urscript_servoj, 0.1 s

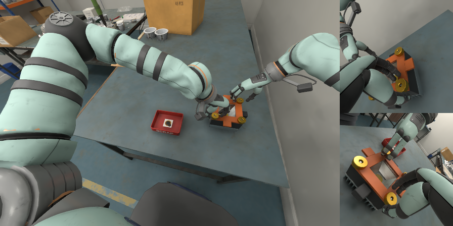R joints 90 48 -63 74 143 -89 -38, 585 -91 91, 0 0 -100, -24 97 0, 36, tips 13 16 104, 19 65 105, 4 65 105. L joints 116 53 -98 118 83 -44 56, 480 -6 90, -1 1 -100, -53 85 1, 36, tips 13 -15 104, 18 -64 105, 3 -64 105. Torso joints 133. Base. Camera 215 31 466, 49 29 -82, 36 -92 -11
servoj([1.5745, 0.8462, -1.1060, 1.2922, 2.4971, -1.5480, -0.6628]) # right
rq_move(141) # right
set_thumb([0.013, 0.016, 0.104]) # right
set_index([0.019, 0.065, 0.105]) # right
set_middle([0.004, 0.065, 0.105]) # right
servoj([2.0248, 0.9233, -1.7136, 2.0510, 1.4504, -0.7616, 0.9703]) # left
rq_move(142) # left
set_thumb([0.013, -0.015, 0.104]) # left
set_index([0.018, -0.064, 0.105]) # left
set_middle([0.003, -0.064, 0.105]) # left
set_torso([0.133])
set_base([0.000, 0.000, 0.0000])

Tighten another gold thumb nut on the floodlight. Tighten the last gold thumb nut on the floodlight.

servoj([1.6117, 0.7367, -1.1031, 1.1034, 2.6600, -1.8374, -0.8456]) # right
rq_move(166) # right
set_thumb([0.013, 0.023, 0.104]) # right
set_index([0.018, 0.059, 0.105]) # right
set_middle([0.004, 0.060, 0.105]) # right
servoj([2.0451, 0.8835, -1.7163, 2.1101, 1.2885, -0.9700, 1.4937]) # left
rq_move(169) # left
set_thumb([0.013, -0.023, 0.104]) # left
set_index([0.017, -0.058, 0.105]) # left
set_middle([0.003, -0.059, 0.105]) # left
set_base([0.000, 0.000, 0.0002])
